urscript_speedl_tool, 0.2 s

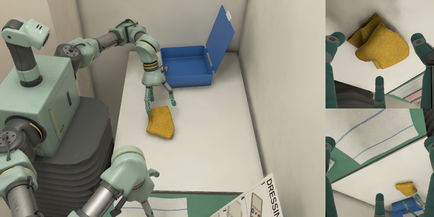R -68 889 531, 6 97 23, -45 -18 87, 142, tips 0 -82 147, 71 41 146, -71 41 147. L -23 975 1013, 16 93 -32, 98 -19 -5, 113, tips 0 64 152, 59 -34 150, -53 -31 153. Base. Camera 1049, 0 70 71, 100 0 0

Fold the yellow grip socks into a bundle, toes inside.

speedl(in_tool([-0.001, -0.006, 0.002, 0.00, 0.00, 0.00]), a=5) # right
rq_move(0) # right
set_thumb([0.000, 0.000, 0.000]) # right
set_index([0.000, 0.000, 0.000]) # right
set_middle([0.000, 0.000, 0.000]) # right
speedl(in_tool([-0.038, 0.022, -0.001, 0.26, 0.17, 0.84]), a=5) # left
rq_move(0) # left
set_thumb([0.000, 0.010, -0.006]) # left
set_index([0.010, -0.011, -0.005]) # left
set_middle([-0.004, -0.003, -0.007]) # left
set_base([0.000, 0.000, 0.00])
